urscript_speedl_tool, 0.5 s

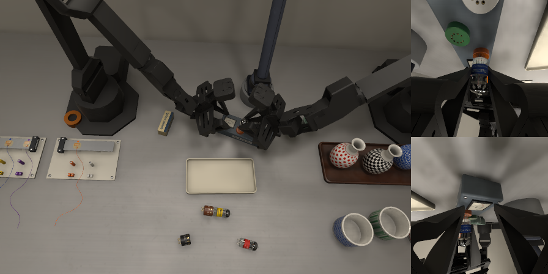R 98 689 393, 72 69 4, -6 0 100, 43. L 136 666 368, -63 72 30, -43 0 -90, 21. Camera 734, 5 90 44, 100 -5 0

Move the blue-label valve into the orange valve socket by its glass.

speedl(in_tool([0.000, 0.000, 0.000, 0.00, 0.00, 0.00]), a=5) # right
rq_move(88) # right
speedl(in_tool([-0.004, 0.004, 0.007, 0.00, -0.01, 0.00]), a=5) # left
rq_move(214) # left
